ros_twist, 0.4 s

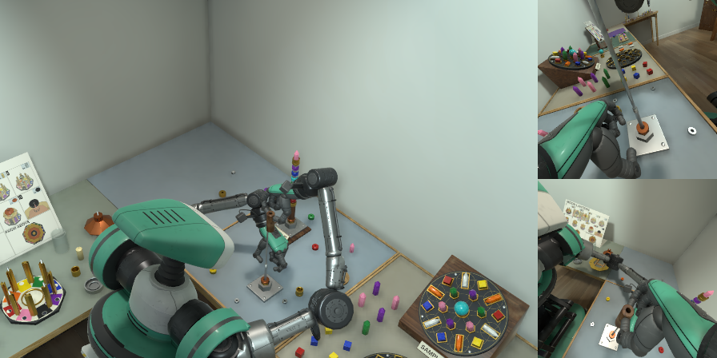R 442 -22 1097, -32 2 -95, 8 100 -1, 9, tips 18 30 106, 18 63 108, 7 44 66, -10 42 59, -21 41 54. L 486 25 822, -31 -7 -95, -19 98 -1, 28, tips 16 -16 107, 16 -74 108, 6 -44 72, -10 -40 63, -22 -40 57. Base. Camera -415 -885 2257, 54 55 -64, 74 -68 4

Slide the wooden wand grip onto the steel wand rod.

right_twist: {linear: {x: 0.033, y: 0.059, z: 0.011}, angular: {x: 0.00, y: 0.00, z: 0.00}}
right_gripper: {position: 0.006}
right_thumb: {thumb_x: 0.000, thumb_y: 0.000, thumb_z: 0.000}
right_index: {index_x: 0.000, index_y: 0.000, index_z: 0.000}
right_middle: {middle_x: 0.000, middle_y: 0.000, middle_z: 0.000}
right_ring: {ring_x: 0.000, ring_y: 0.000, ring_z: 0.000}
right_little: {little_x: 0.000, little_y: 0.000, little_z: 0.000}
left_twist: {linear: {x: 0.010, y: 0.175, z: 0.131}, angular: {x: 0.01, y: 0.00, z: 0.51}}
left_gripper: {position: 0.024}
left_thumb: {thumb_x: -0.001, thumb_y: -0.006, thumb_z: 0.000}
left_index: {index_x: 0.000, index_y: 0.000, index_z: 0.000}
left_middle: {middle_x: 0.000, middle_y: 0.000, middle_z: 0.000}
left_ring: {ring_x: 0.000, ring_y: 0.000, ring_z: 0.007}
left_little: {little_x: 0.000, little_y: 0.000, little_z: 0.000}
cmd_vel: {linear: {x: 0.000, y: 0.000}, angular: {z: 0.000}}
